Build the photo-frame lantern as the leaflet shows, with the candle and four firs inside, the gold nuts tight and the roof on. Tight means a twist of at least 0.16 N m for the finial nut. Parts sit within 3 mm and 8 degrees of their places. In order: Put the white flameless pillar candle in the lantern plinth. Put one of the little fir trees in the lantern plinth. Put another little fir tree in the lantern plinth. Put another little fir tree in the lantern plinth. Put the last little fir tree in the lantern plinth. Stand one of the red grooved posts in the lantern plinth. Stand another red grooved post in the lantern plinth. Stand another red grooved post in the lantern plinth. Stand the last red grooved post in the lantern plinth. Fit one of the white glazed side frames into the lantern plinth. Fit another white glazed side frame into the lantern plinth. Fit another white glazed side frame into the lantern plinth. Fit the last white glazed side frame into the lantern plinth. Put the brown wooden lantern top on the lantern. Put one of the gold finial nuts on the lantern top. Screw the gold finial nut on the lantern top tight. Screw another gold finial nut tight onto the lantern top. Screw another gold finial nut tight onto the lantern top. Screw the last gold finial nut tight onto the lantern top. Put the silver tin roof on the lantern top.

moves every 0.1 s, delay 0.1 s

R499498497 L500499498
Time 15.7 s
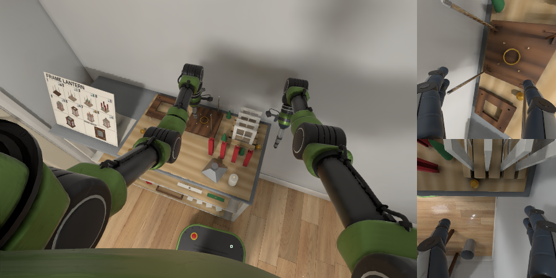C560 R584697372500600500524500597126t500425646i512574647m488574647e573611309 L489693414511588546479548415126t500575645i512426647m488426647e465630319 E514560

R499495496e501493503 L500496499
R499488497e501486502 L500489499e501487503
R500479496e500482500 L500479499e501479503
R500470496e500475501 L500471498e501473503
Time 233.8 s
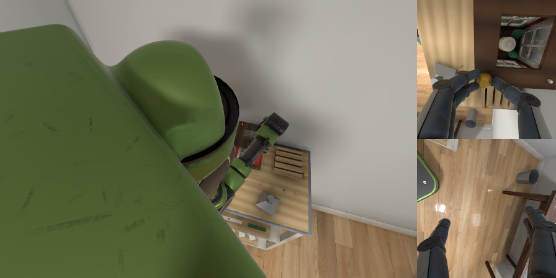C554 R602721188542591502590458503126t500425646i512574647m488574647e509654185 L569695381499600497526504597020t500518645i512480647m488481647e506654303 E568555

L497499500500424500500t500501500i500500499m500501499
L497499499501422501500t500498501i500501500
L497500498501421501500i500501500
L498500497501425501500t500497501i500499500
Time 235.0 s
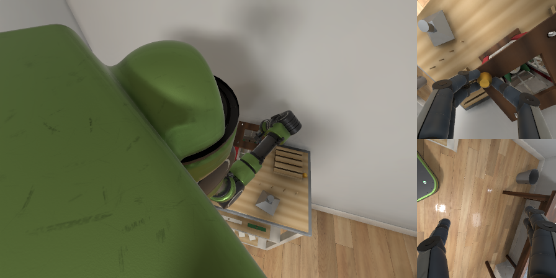C554 R602721188542591502590458503126t500425646i512574647m488574647e508654184 L568696380502600496456505590017t500516645i512481646m488484646e514652309 E568555

L501498500502578499500
L501499499502570499500t500495498i500505498m500504498
L499498500502531499500t500498500i500502500m500501500
L499498502501486499500t500501500i500499500m500499500
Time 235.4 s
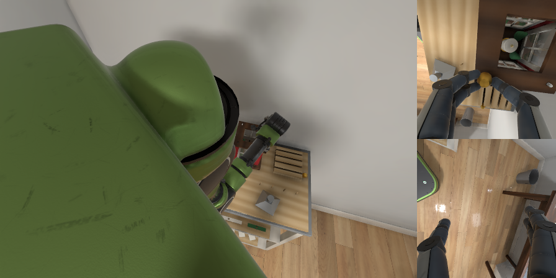C554 R602721188542591502590458503126t500425646i512574647m488574647e509654185 L569696380498600496533505594017t500516645i512481646m488484646e507654304 E568555

L497498501501449499500t500502500i500498500m500498500
L497498501500431500500t500500499i500500499m500501500
L497499499501424500500t500501500i500499500m500500499
L497499499501422501500t500497501i500504500
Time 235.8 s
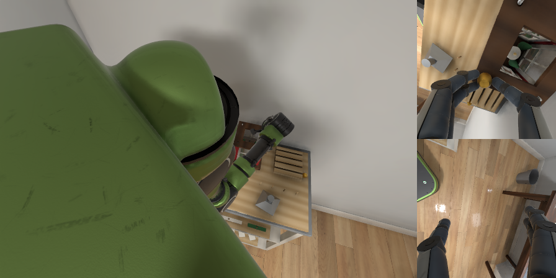C554 R602721188542591502590458503126t500425646i512574647m488574647e509654185 L569696380501600496488505599020t500518645i512480646m488481647e509654305 E568555

L498500498501422501500t500502501
L498500498501426501500t500499500i500501500m500502500
L498500497500446501500t500496498i500502499m500505500
L498499498500473501500t500491496i500504498m500507498
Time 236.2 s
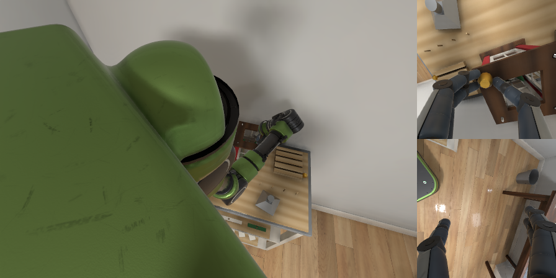C554 R602721188542591502590458503126t500425646i512574647m488574647e509654185 L568696380504600498419504559020t500519646i512481647m488482646e517650311 E568555

L498498499499510501500
L498497501500541501500t500493498i500504499m500505499
L499497501500563500500t500495499i500503499m500504499
L500497502501573500500i500504499
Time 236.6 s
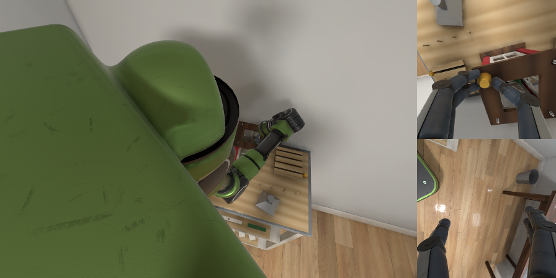C554 R602721188542591502590458503126t500425646i512574647m488574647e508654184 L568696380503600497424504565017t500516645i512481646m488483646e517650312 E568555

L501497502501576500500i500505498m500506498
L502497502501577500500t500494498i500506498
L501498500501578499500t500493497m500507498
L501499499502570499500t500495498i500505498m500505498
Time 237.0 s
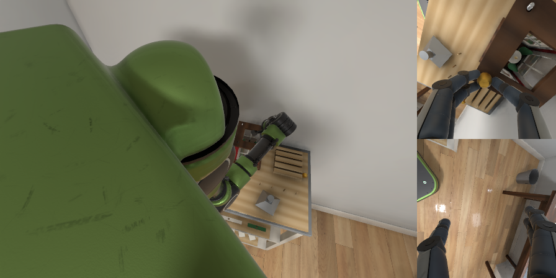C554 R602721188542591502590458503126t500425646i512574647m488574647e509654185 L569696380499600495496505600017t500516645i512481646m488483646e510653306 E568555

L500498500502531498500t500498500i500502500m500502500
L499497501502486499500t500501500i500499500m500499500
L498497501501449499500t500503500i500498500m500498500
L497498500500431500500t500501500i500500499m500501500
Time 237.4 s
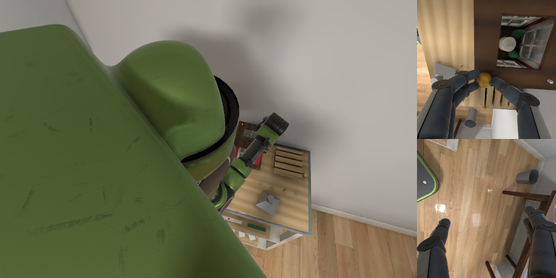C554 R602721188542591502590458503126t500425646i512574647m488574647e509654185 L569696380499600496525504597019t500517645i512480647m488481647e506654303 E568555

L498499500500424500500t500501500i500499500m500500499
L497499499501422500500t500497500i500504500
L498500498501422501500t500496501
L498500497501426501500t500501500i500499500
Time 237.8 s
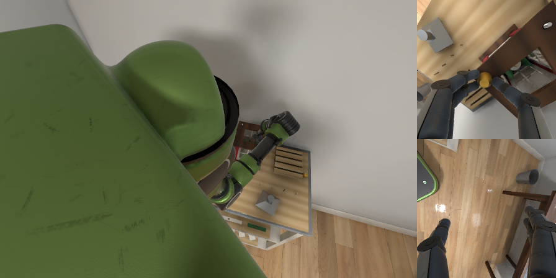C554 R602721188542591502590458503126t500425646i512574647m488574647e509654185 L568696380503600496448504586020t500518645i512480647m488480646e513652308 E568555

L499500497500446501500t500498499i500501499m500503500
Lt500494497i500503499m500505499
Lt500492496i500506498m500507498
L499499498t500495498i500503499m500503499
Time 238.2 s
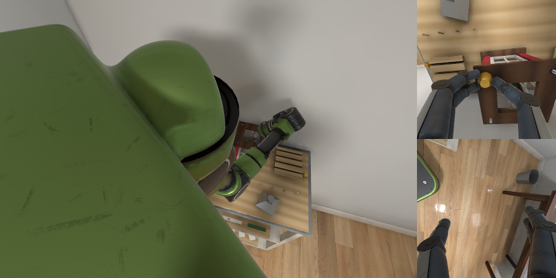C554 R602721188542591502590458503126t500425646i512574647m488574647e509654184 L568696380504600499411504545019t500518645i512481646m488483646e519649313 E568555

Lt500495498i500503499
Lt500494498i500504499m500502499
Lt500495498i500503499
Lt500494498i500504499m500503499
L499498499500512500500t500493498i500505499
L498498500500534500500
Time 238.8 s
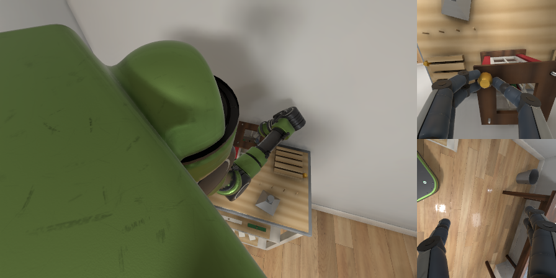C554 R602721188542591502590458503126t500425646i512574647m488574647e509654184 L568696380503600498410504544018t500517645i512481646m488484645e519649314 E568555

L499497501500555500500
L500497501501569500500t500494498
L500497501501575500500t500494498i500506498m500504499
L501497502501577500500
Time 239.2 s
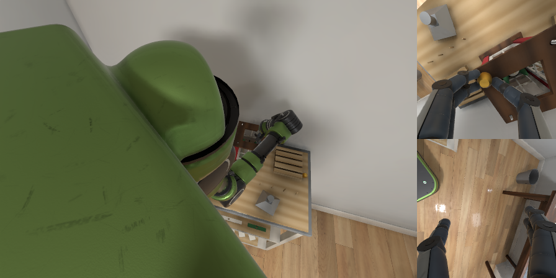C554 R602721188542591502590458503126t500425646i512574647m488574647e508654184 L568696380502600496446505584018t500517645i512480647m488483646e515651310 E568555

L501498501501578499500t500493498i500507498
L501498499502578499500m500505499
L500498499502553498500t500497499i500504499m500502499
L499498501502508499500t500501500i500501500m500500499
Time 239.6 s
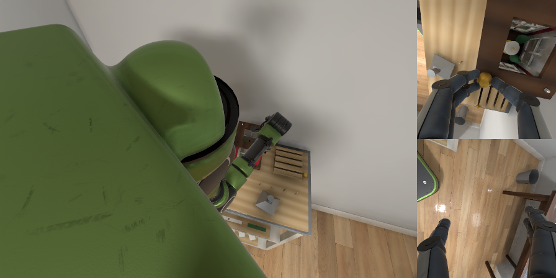C554 R602721188542591502590458503126t500425646i512574647m488574647e508654185 L569696380498600495526505596017t500516645i512481646m488484646e507654304 E568555

L498498502501465499500t500501500i500499500m500498500
L497498501501438500500t500503500i500497500m500498500
L498498500501427500500t500501500i500499500m500501500
L498498499501424500500t500502500i500498500m500499500
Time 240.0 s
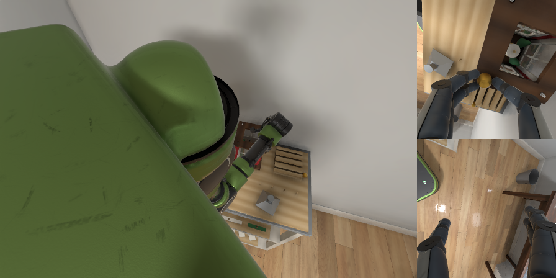C554 R602721188542591502590458503126t500425646i512574647m488574647e509654185 L569696380500600495497505600022t500519645i512479647m488480646e508654305 E568555

L498499499501423501500t500496501i500505500
L498500498501422501500
L498500497500435501500i500505500
L498500497500458501500t500498499i500501499m500501500
